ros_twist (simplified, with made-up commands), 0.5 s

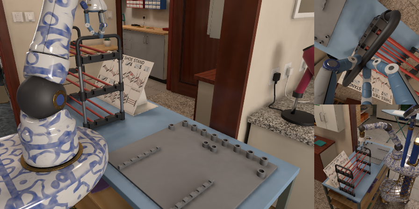R 417 335 1229, 1 -3 -100, -6 100 -3, 9, tips 0 -19 147, 2 6 145, -9 6 143. Base. Camera -113 -599 1366, 63 67 -40, 73 -68 2

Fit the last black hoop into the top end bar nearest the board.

twist: {linear: {x: 0.001, y: 0.000, z: -0.001}, angular: {x: 0.00, y: 0.00, z: 0.00}}
gripper: {position: 0.015}
thumb: {thumb_x: 0.000, thumb_y: -0.035, thumb_z: 0.014}
index: {index_x: 0.027, index_y: 0.028, index_z: 0.018}
middle: {middle_x: -0.023, middle_y: 0.013, middle_z: 0.011}
cmd_vel: {linear: {x: 0.000, y: 0.000}, angular: {z: 0.000}}
